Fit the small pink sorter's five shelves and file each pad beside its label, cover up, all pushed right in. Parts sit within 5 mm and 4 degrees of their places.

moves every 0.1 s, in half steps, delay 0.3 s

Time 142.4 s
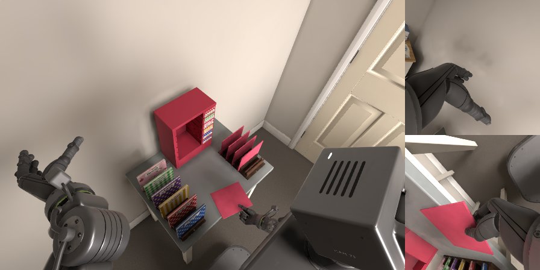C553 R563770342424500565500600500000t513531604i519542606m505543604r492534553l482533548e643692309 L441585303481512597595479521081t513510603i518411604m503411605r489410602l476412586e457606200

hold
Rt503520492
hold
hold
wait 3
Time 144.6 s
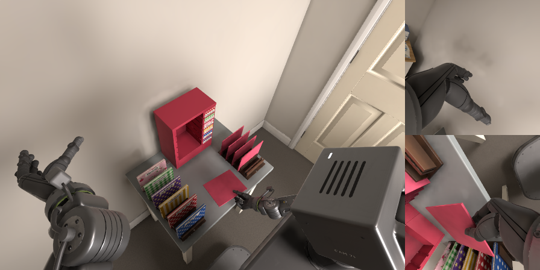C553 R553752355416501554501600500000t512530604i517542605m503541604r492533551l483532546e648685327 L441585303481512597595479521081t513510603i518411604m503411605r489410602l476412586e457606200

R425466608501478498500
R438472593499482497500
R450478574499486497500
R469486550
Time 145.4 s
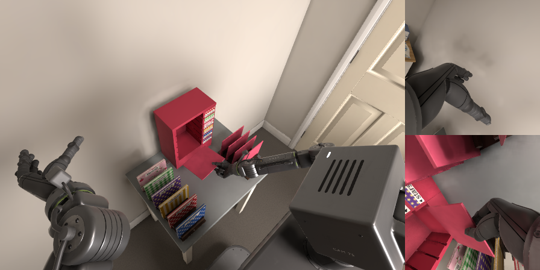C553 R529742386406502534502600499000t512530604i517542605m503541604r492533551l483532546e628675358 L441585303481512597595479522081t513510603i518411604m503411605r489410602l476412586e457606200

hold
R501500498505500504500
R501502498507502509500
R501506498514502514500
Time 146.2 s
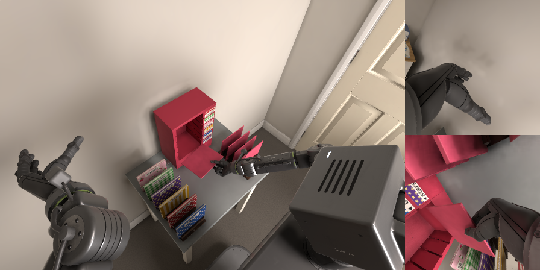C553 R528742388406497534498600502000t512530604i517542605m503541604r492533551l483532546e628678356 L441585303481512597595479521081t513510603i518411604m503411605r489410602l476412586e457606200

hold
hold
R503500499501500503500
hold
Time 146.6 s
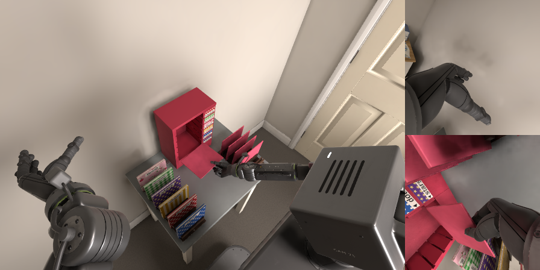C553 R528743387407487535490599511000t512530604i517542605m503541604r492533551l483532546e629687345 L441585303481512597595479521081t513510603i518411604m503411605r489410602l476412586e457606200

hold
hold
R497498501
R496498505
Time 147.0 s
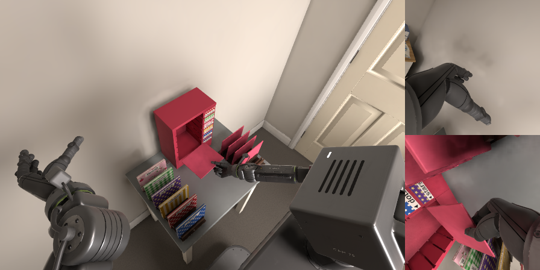C553 R528743388408486535489599512000t512530604i517542605m503541604r492533551l483532546e629688343 L441585303481512597595479521081t513510603i518411604m503411605r489410602l476412586e457606200

R492498508
R492498508
R492498508
R492498510
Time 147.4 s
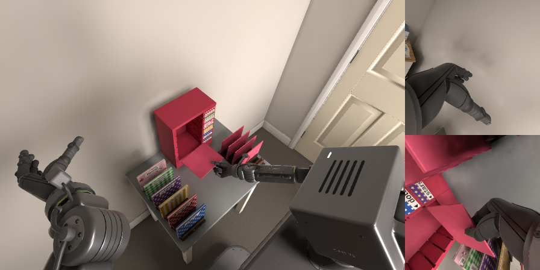C553 R528743388408485535489599512000t512530604i517542605m503541604r492533551l483532546e629688343 L441585303481512597595479521081t513510603i518411604m503411605r489410602l476412586e457606200

R491498511
R490498513
R494498515
R496498516
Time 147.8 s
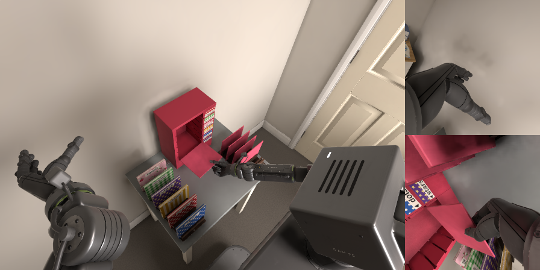C553 R527743389408485535489599512000t512530604i517542605m503541604r492533551l483532546e627688344 L441585303481512597595479521081t513510603i518411604m503411605r489410602l476412586e457606200

R498498514
R497498514
R491498511502504501500
R485498509
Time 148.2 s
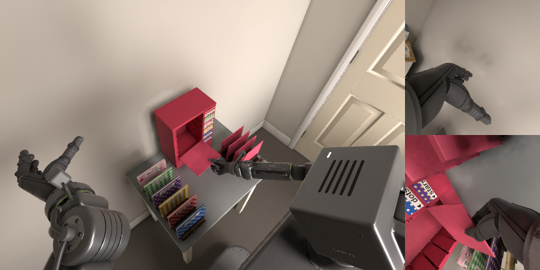C553 R525743392408485535489599512000t512530604i517542605m503541604r492533551l483532546e625688346 L441585303481512597595479521081t513510603i518411604m503411605r489410602l476412586e457606200

R480498507500508500500
R476498505499510502500
R475498507499510502500
R477498508500510500500
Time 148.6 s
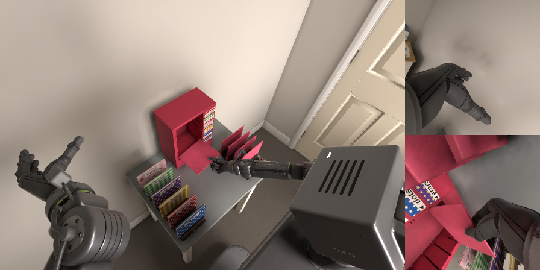C553 R524743394408485536489599512000t512530604i517542605m503541604r492533551l483532546e623688346 L441585303481512597595479521081t513510603i518411604m503411605r489410602l476412586e457606200

R484498507500506500500
hold
hold
hold
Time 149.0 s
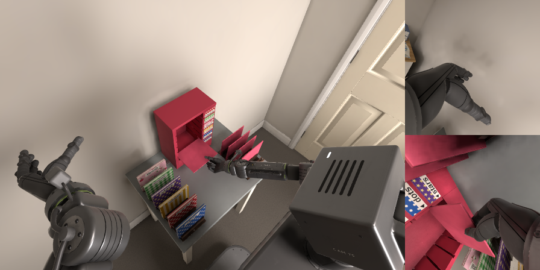C553 R520743395410485541489599513000t512530604i517542605m503541604r492533551l483532546e620689346 L441585303481512597595479521081t513510603i518411604m503411605r489410602l476412586e457606200

hold
R492498510
R482498523
R465498542
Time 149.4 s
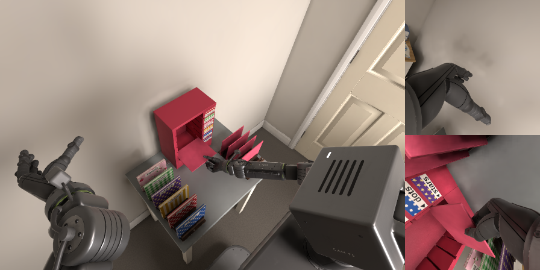C553 R519743396410485542489599513000t512530604i517542605m503541604r492533551l483532546e618689347 L441585303481512597595479521081t513510603i518411604m503411605r489410602l476412586e457606200

R453498556
R442498567
R438498572
R439498570
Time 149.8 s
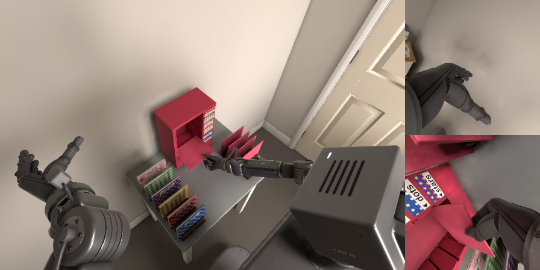C553 R516743399410485542489599513000t512530604i517542605m503541604r492533551l483532546e615689348 L441585303481512597595479521081t513510603i518411604m503411605r489410602l476412586e457606200

R446496562
R459496548
R471496533
R483496521
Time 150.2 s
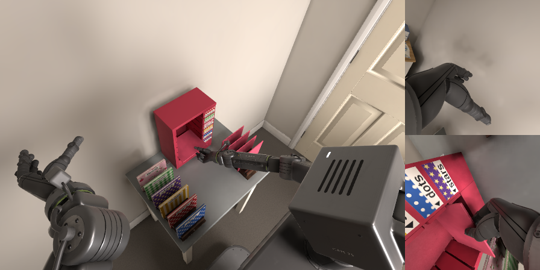C553 R506743410410485542489599513000t512530604i517542605m503541604r492533551l483532546e601688352 L441585303481512597595479522081t513510603i518411604m503411605r489410602l476412586e457606200

R490498513
hold
hold
hold
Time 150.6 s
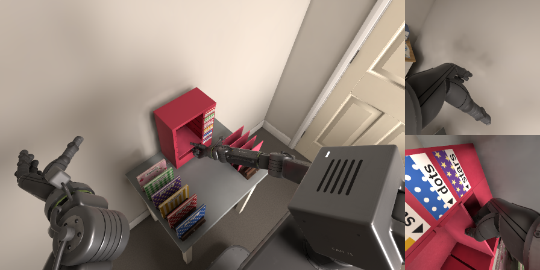C553 R501743416410485542489599513000t512530604i517542605m503541604r492533551l483532546e591686353 L441585303481512597595479521081t513510603i518411604m503411605r489410602l476412586e457606199

hold
hold
hold
R499496502t502516494i500491496m501495497
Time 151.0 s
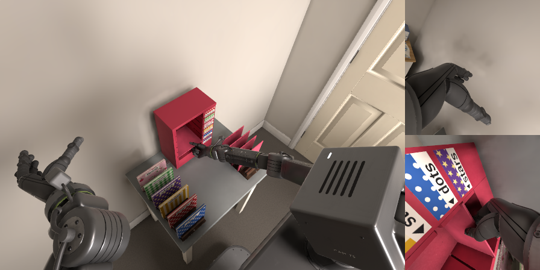C553 R500743416410485542489599513000t512530604i516542605m503541604r492533551l483532546e589685353 L441585303481512597595479521081t513510603i518411604m503411605r489410602l476412586e457606199

Rt501505498i500497499m500498499
Rt500499500i500501500m500501500
R499498502
Rt500498500i499501500m500502500
Rt500497500i499501500m499503500
R503498497t500494500i499510501m499508500r500500501l500500501
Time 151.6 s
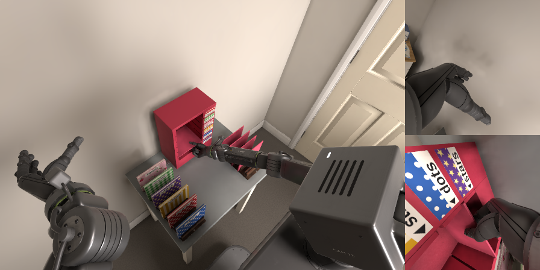C553 R500743417410485542489599513001t512529604i517544606m503542604r492533551l483532546e588685354 L441585303481512597595479521081t513510603i518411604m503411605r489410602l476412586e457606200

R508500492t500490500i501516499m500516500r500500502
R515502485t500490500i503516500m502521500r500501503
R523504475t500494500i503509499m502521500r500501503l500500501
R540510460t500498500m502523500r500500502l500500501
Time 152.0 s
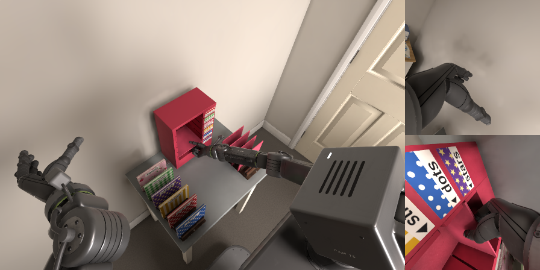C553 R500742417410485542489599512009t512525604i516549606m503544604r492533552l482532547e588685354 L441585303481512597595479521081t513510603i518411604m503411605r489410602l476412586e457606200

R554510449499502502500i502500499m504524500r500500502l500500501
R557494441496508509500i501500500m504519501l500500501
R560478434489516517500m503512501
R565460427477530529500m499494502l500500501
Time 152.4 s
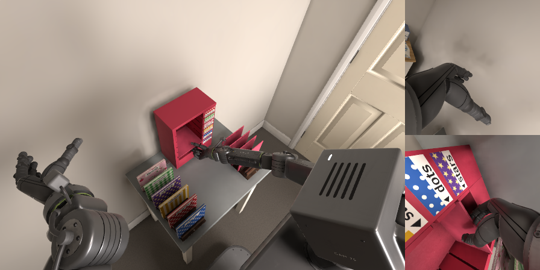C553 R503742413410486542490599512030t512517604i519561605m505559603r492534555l482532548e593685354 L441585302481512597595479521081t513510603i518411604m503411605r489410602l476412586e457606200

R569448427468544541500m497488502
R577442434456558553500m498488501l500501501e575560365
R583442446448570563500m499493500e550566332
R592448460440582573500e520564309
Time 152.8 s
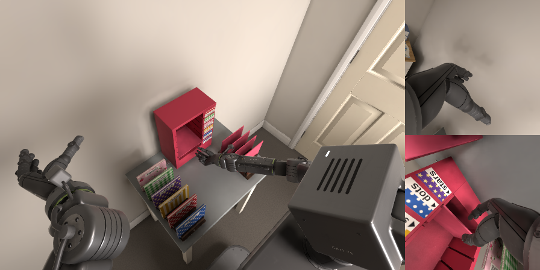C553 R512740403416481552482598506035t512518604i520561605m507570605r492534556l482532549e608689350 L441585304481512597595479521081t513510603i518411604m503411605r489410602l476412586e457606200

R601452470435590579500e491554302
R608458480431596584500
R613464488430598586500
R616470496427600587500e449512366
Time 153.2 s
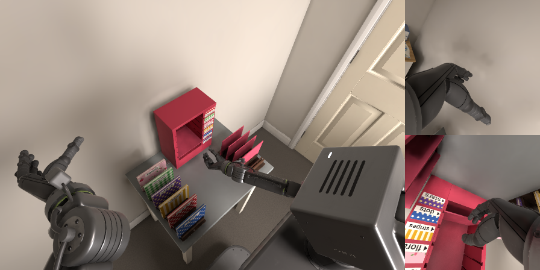C553 R524731396448479583451586491031t512518604i520561605m506561605r492534556l482533550e619698329 L441585303481512597595479521081t513510603i518411604m503411605r489410602l476412586e457606199

R618474503427600587500e467504417
R615478511427600587500e493500471
R612482518427600587500e512498514
R606488522427598587500e530496547
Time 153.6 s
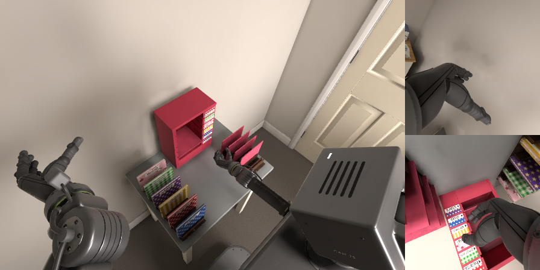C553 R542726395501504600415553498031t512518604i520561605m505561605r492534556l482533550e614703302 L441585303481512597595479521081t513510603i518411604m503411605r489410602l476412586e457606200

R600492524428596585500e545492570
R590496524435590579500e547488574
R581500525441582571500e526492558
R567502521450568559500
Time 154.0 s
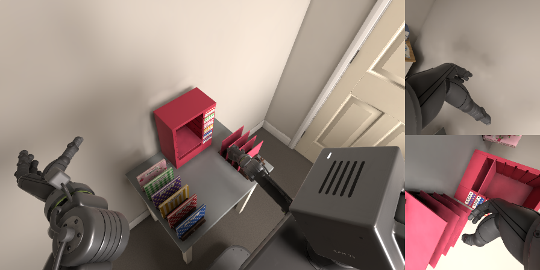C553 R560725397536550578407517532031t512518604i520561605m505561605r492534556l482533550e615703301 L441585303481512597595479521081t513510603i518411604m503411605r489410602l476412586e457606200

R554506516459554548500
R535504510474534532500
hold
R508500501495508507500
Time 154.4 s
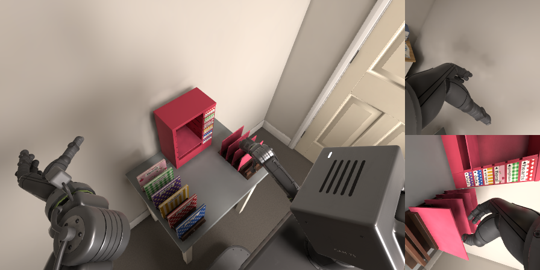C553 R572727400536584540425501567031t512518604i520561605m505561605r492534556l482533550e620702310 L441585303481512597595479521081t513510603i518411604m503411605r489410602l476412586e457606200

hold
hold
hold
R502512501t500504500i500495500m500495500e512496507
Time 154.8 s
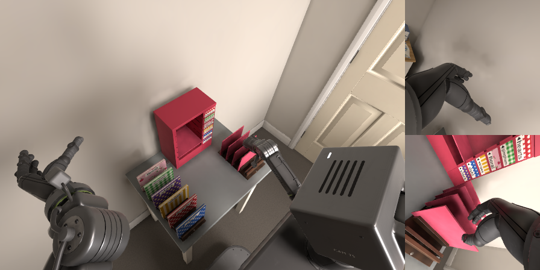C553 R575727400531591528433499575031t512518604i520561605m505561605r492534556l482533550e618702311 L441585303481512597595479521081t513510603i518411604m503411605r489410602l476412586e457606200

R504526502499500497500e523492512
R504542500t500504500i500494500m500495500e524492510
R504550500t500504500i500494500m500495500e514496502
R504546500t500504500i500494500m500495500e504500495
R503538499t500504500i500494500m500495500
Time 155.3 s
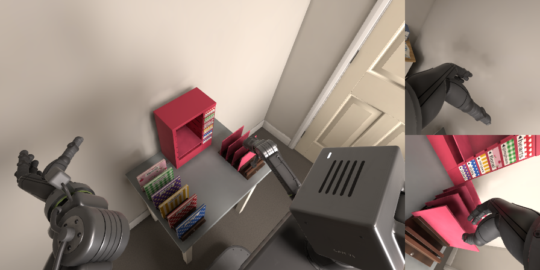C553 R575729401531591528434500575025t512520605i520558606m505557605r492534556l482533550e619702312 L441585303481512597595479521081t513510603i518411604m503411605r489410602l476412586e457606200

R503526499t500504500i500494500m500495500
Rt500505500i500494500m500495500
R503508499t500505500i500494500m500495500
Rt500505500i500494500m500495500
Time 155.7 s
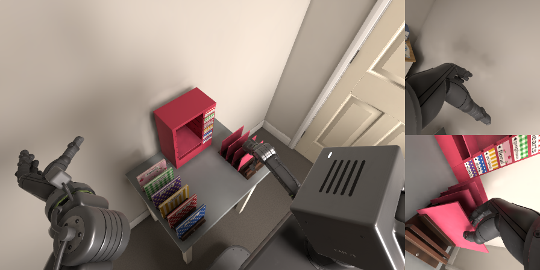C553 R575736401532590528434501575014t512524605i520551606m505551605r492534556l482533550e621701312 L441585303481512597595479521081t513510603i518411604m503411605r489410602l476412586e457606200

Rt500505500m500495500
Rt500503500m500498500
Rt501509497i499495498m499497498r500500499
Rt502518493i498492497m499494496r500500497l501500498
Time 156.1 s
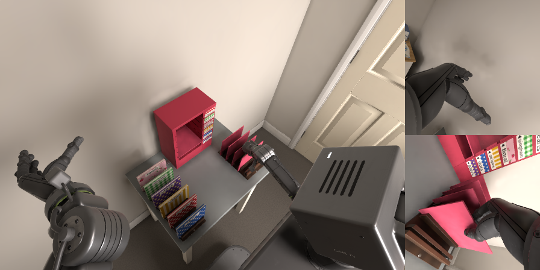C553 R575738401532590528434501575003t513529605i520545606m505546605r492534556l482533550e621701312 L441585303481512597595479521081t513510603i518411604m503411605r489410602l476412586e457606200

Rt503524489i497489495m499492494
Rm500493495
Rt503524490i496488495m499491496r500500498l501500498
Rt502523490i495487494r500500498
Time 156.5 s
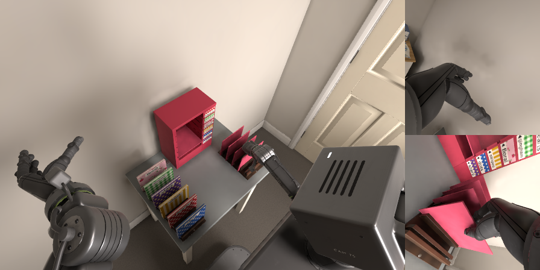C553 R575738401532590528434501575000t513530605i520542605m505543604r492534554l482533549e621701312 L441585303481512597595479521081t513510603i518411604m503411605r489410602l476412586e457606200

Rr500500498l500500498
hold
Rm503491495r500500498l501499499
Ri496490496
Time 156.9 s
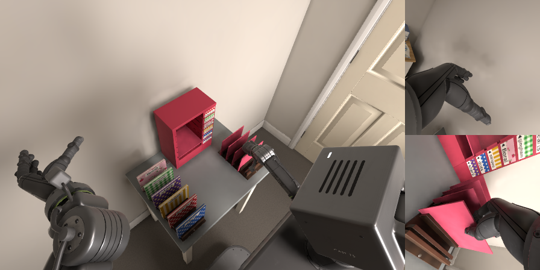C553 R575738401532590528434501575000t513531605i521542606m502542605r492534552l483533547e621701312 L441585303481512597595479521081t513510603i518411604m503411605r489410602l476412586e457606200

hold
Rm499490494
hold
hold
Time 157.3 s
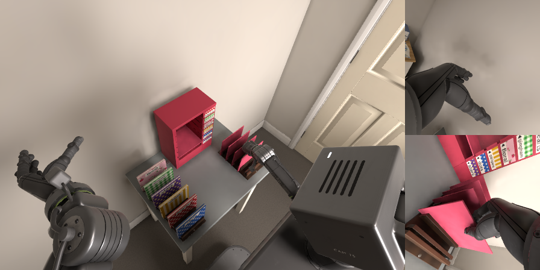C553 R575738401532590528434501575000t513531605i522542606m506542605r492534550l483532545e621701312 L441585303481512597595479521081t513510603i518411604m503411605r489410602l476412586e457606200

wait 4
R501486498
R498470495
R492446492
R490428487500496500500
R495414487499484491500
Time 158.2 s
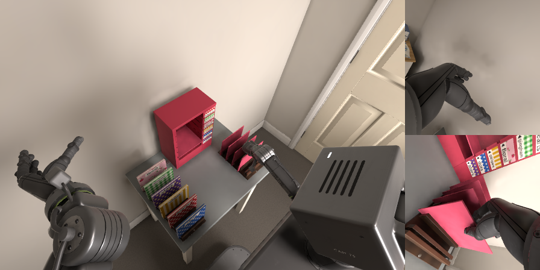C553 R575738401532590528434501575000t514531605i522542606m507542605r492534550l483532545e621701312 L441585303481512597595479521081t513510603i518411604m503411605r489410602l476412586e457606200

R503410488497470481500
R512412492494450467500
R521418496493432454500e581446596
R525428497496416442500e611410624
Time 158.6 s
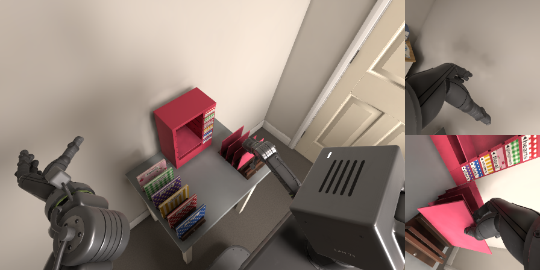C553 R574728399532590529432501574000t513531605i522542605m507542605r492534550l483532545e621701313 L441585303481512597595479521081t513510603i518411604m503411605r489410602l476412586e457606200

R527438498497408434500e626374641
R520452493503404430500e620340649
R515466491508402428500e596320644
R503482486518402430500e564330622
